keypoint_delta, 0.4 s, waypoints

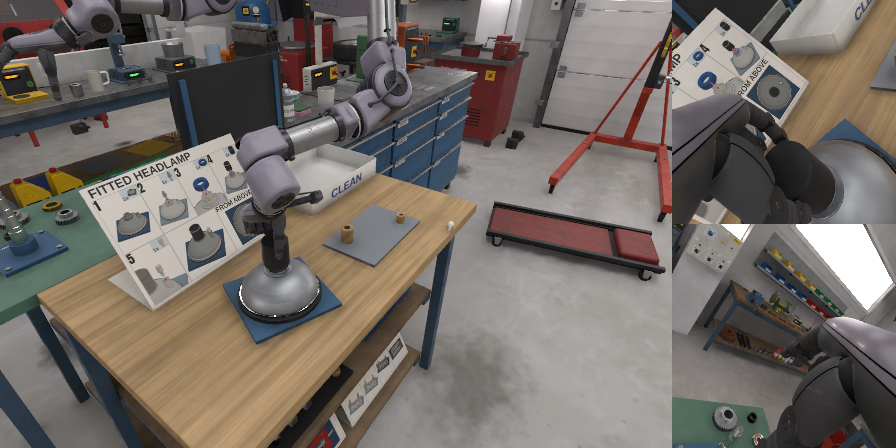R -680 207 891, -39 90 -18, -82 -43 -36, 96, tips 15 -12 123, 26 105 124, 5 106 125, -16 106 122, -40 102 103. L -138 495 697, -1 100 0, 42 0 -91, 35, tips 15 -11 124, 23 -77 125, 5 -45 63, -12 -43 56, -28 -40 51. Base. Camera 649, 0 54 84, 100 1 0

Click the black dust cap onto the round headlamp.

R500500500 L500519500494499512506499485t504470494i498529492m500500500r500500500l500500500
